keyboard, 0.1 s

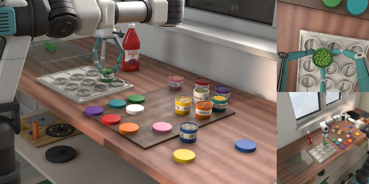R -118 591 1705, 0 100 0, -94 0 -35, 53, tips 0 -33 199, 28 16 200, -29 17 200. Base. Camera 1603, 1 37 93, 100 -2 0

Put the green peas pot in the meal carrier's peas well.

> a18 w6 q1 x15
